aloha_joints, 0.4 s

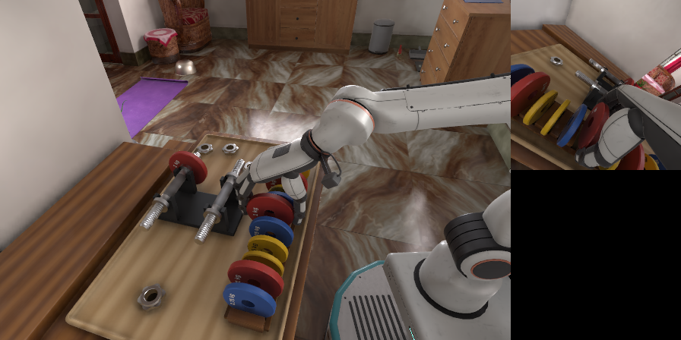R joints 11 -20 120 -19 50 -3, 517 -81 77, 0 0 -100, 95 -31 0, 104, tips 28 10 178, 32 132 178, 6 138 178, -18 139 173, -39 140 150. Torso joints 221. Base. Camera 543 379 596, 2 -76 -65, -100 1 -4
[0.189, -0.340, 2.100, -0.330, 0.868, -0.052, 0.77, 0.028, 0.010, 0.178, 0.032, 0.132, 0.178, 0.006, 0.138, 0.178, -0.018, 0.139, 0.173, -0.039, 0.140, 0.150, 0.221, 0.000, 0.000, 0.000]

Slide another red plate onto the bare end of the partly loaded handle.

[0.166, -0.289, 1.878, -0.391, 1.070, -0.106, 0.66, 0.030, 0.040, 0.176, 0.030, 0.109, 0.179, 0.006, 0.138, 0.178, -0.018, 0.139, 0.173, -0.039, 0.139, 0.150, 0.222, 0.000, 0.000, 0.000]
